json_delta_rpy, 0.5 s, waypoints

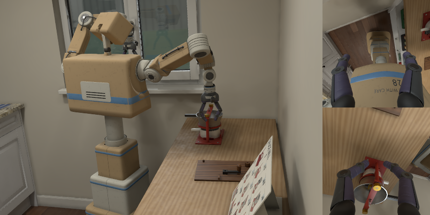R 160 -517 178, 1 0 -100, -50 87 0, 34, tips 0 -26 146, 0 25 146. L 280 38 422, 0 0 -100, 0 -100 0, 126, tips 0 75 146, 0 -74 147. Base. Camera -1491 -1181 783, 83 48 -29, 48 -87 -7

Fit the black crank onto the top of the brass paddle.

{"right": {"position": {"x": -111.7, "y": -72.7, "z": -58.8}, "rotation": {"roll": -0.1, "pitch": 0.5, "yaw": 35.0}, "thumb": {"thumb_x": 0.0, "thumb_y": 0.3, "thumb_z": 0.0}, "index": {"index_x": 0.0, "index_y": 0.2, "index_z": 0.0}}, "left": {"position": {"x": 0.8, "y": 0.3, "z": -0.1}, "rotation": {"roll": 0.0, "pitch": -0.1, "yaw": 0.0}}, "base": {"forward": -0.2, "left": 0.0, "turn_left": 0.0}}
